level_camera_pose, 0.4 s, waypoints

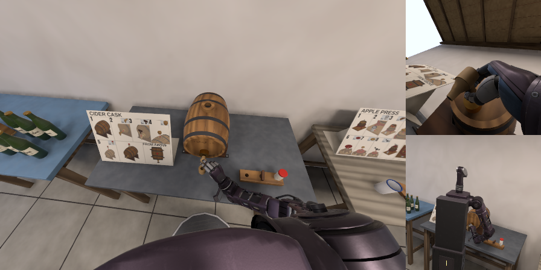R 2 607 269, -66 12 74, -20 -98 -1, 17, tips 12 23 104, 20 52 105, 5 54 105, -9 36 47, -18 35 43. Base. Camera 734, 0 81 59, 100 0 0
R501652317434512574480402499017t500500500i500500500m500500500r500500500l500500500 B500500500

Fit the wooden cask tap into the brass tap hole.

R501652322434512574480402499003t502517495i499492497m500491496l501499501
